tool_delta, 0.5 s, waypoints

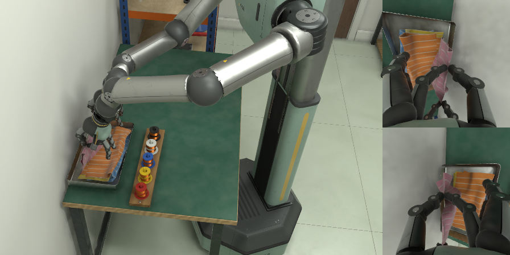R -286 1144 1191, -37 89 28, 93 38 2, 0, tips 0 -13 147, 23 77 145, 0 2 147, -23 86 142. L -303 1147 1041, -39 91 14, -92 -40 4, 0, tips 0 13 146, 23 -77 145, 0 -5 148, -23 -87 142. Base. Camera 1294, 3 71 70, 100 -4 0

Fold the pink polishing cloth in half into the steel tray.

R497519502496500499500t500512495i500500500m500488494r500502499 L500481501504500501500t500489496i500500500m500515493r500499499 B500500500
